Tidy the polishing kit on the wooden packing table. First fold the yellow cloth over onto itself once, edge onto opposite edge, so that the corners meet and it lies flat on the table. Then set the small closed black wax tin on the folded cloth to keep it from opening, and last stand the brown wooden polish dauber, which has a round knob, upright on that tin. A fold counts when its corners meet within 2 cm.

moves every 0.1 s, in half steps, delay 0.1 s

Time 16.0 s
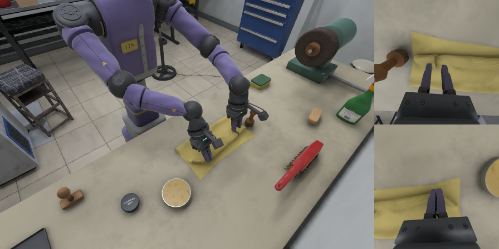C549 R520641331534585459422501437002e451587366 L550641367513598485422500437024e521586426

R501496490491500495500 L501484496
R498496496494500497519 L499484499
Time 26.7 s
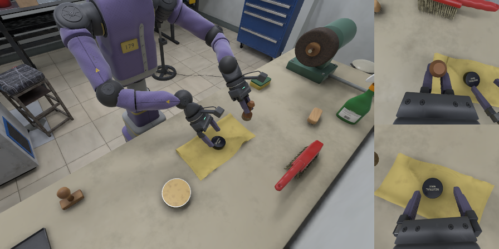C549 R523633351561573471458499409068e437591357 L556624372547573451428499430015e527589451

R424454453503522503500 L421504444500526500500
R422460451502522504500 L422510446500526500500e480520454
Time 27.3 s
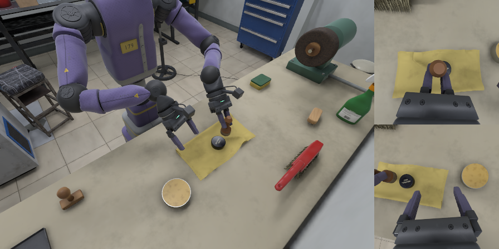C549 R499621336552576460439500421068e417585349 L534628356534573440413500451015e522594440

R473492488 L481508491
R491496497
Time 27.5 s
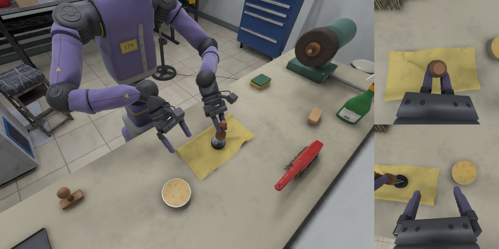C549 R495620333549576458435500424068e415584348 L531630353533573440413500451015e521595438

hold
L500498503
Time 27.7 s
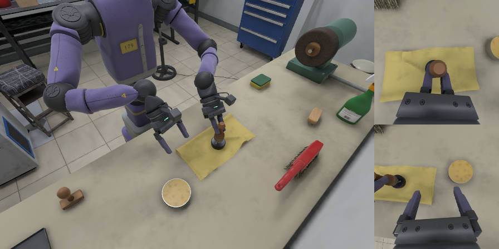C549 R494620333549576458435499424068e415584348 L531630353533573440413500451015e521595438

hold
hold
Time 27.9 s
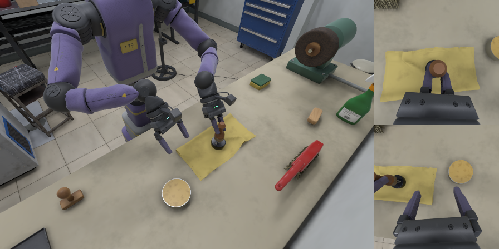C549 R494620333549576458435499424068e415584348 L531630353533573440413500451015e521595438

R499500501
R500500503
hold
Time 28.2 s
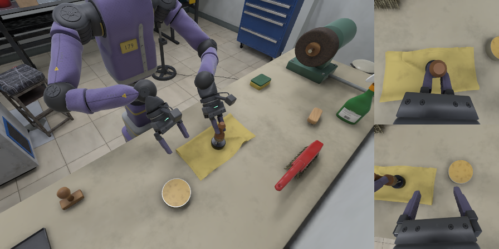C549 R495620333549576458435499424068e415584348 L531630353533573440413500451015e521595438

hold
hold
L500510503500502500500
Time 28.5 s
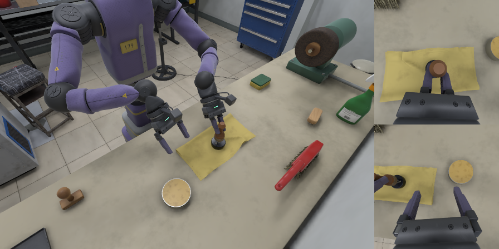C549 R495620333549576458435499424068e415584348 L531630353533573440413500451015e521595438

L502520504
L500520506
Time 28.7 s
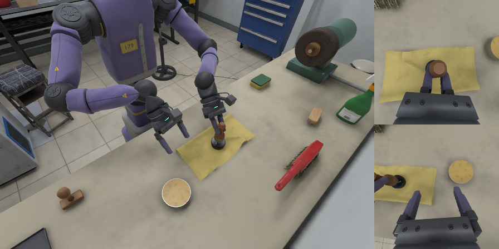C549 R495620333549576458435499424068e415584348 L531632354533573440412500452015e520596438

L499514504
L499508501
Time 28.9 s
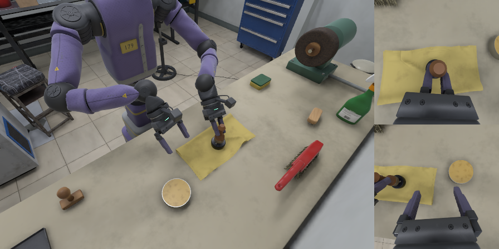C549 R495620333549576458435499424068e415584348 L531634354533573440412500452015e520596439

L499502501500500500534
hold
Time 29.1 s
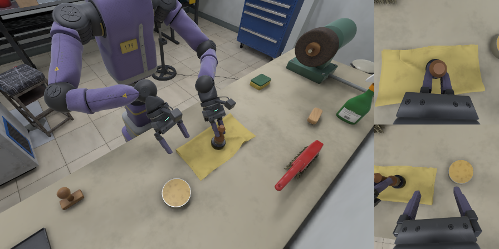C549 R495620333549576458435499424068e415584348 L531635354533573440412500452015e520596438

hold
hold
